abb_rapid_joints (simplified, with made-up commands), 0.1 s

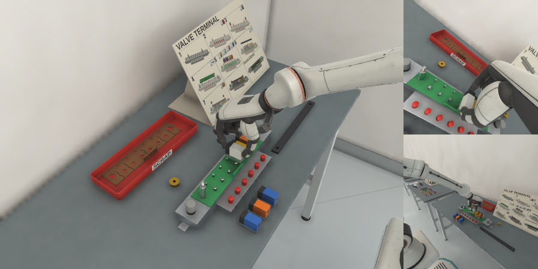R joints 10 6 119 6 22 -21, 620 -58 920, -1 0 -100, 100 -6 -1, 28, tips 21 32 176, 22 99 178, 9 64 89, -14 60 80, -31 59 72. Torso joints 449. Base. Camera 306 631 1695, 38 -61 -69, -86 -51 -1
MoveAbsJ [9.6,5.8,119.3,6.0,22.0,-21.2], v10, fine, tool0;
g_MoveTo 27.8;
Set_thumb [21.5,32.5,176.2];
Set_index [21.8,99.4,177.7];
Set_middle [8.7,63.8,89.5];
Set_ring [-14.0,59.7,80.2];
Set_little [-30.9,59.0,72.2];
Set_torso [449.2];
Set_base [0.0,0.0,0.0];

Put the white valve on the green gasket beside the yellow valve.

MoveAbsJ [9.3,7.1,119.3,8.0,19.3,-21.6], v100, fine, tool0;
g_MoveTo 12.6;
Set_thumb [23.4,55.9,170.5];
Set_index [24.7,76.3,171.7];
Set_middle [8.7,63.3,89.7];
Set_ring [-14.6,60.7,79.7];
Set_little [-30.3,58.7,72.4];
